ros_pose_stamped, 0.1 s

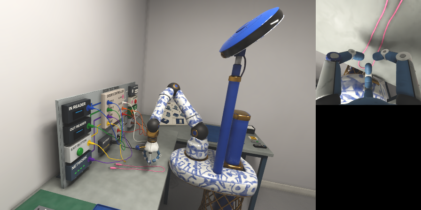R 339 144 55, -1 0 -100, 8 -100 0, 23, tips 0 -19 133, 17 10 132, -17 10 132. Base. Camera 137 1055 663, 19 -95 -24, -97 -22 8
pose: {position: {x: 0.3390, y: 0.1443, z: 0.0550}, orientation: {x: -0.999, y: -0.039, z: 0.002, w: 0.002}}
gripper: {position: 0.0230}
thumb: {thumb_x: 0.0000, thumb_y: -0.0192, thumb_z: 0.1329}
index: {index_x: 0.0170, index_y: 0.0097, index_z: 0.1323}
middle: {middle_x: -0.0169, middle_y: 0.0099, middle_z: 0.1322}
base: {forward: 0.0000, left: 0.0000, turn_left: 0.000}

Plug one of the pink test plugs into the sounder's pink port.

pose: {position: {x: 0.3390, y: 0.1450, z: 0.0336}, orientation: {x: -0.998, y: -0.060, z: 0.002, w: 0.000}}
gripper: {position: 0.0237}
thumb: {thumb_x: 0.0000, thumb_y: -0.0194, thumb_z: 0.1336}
index: {index_x: 0.0172, index_y: 0.0099, index_z: 0.1325}
middle: {middle_x: -0.0171, middle_y: 0.0101, middle_z: 0.1324}
base: {forward: 0.0001, left: 0.0000, turn_left: 0.000}
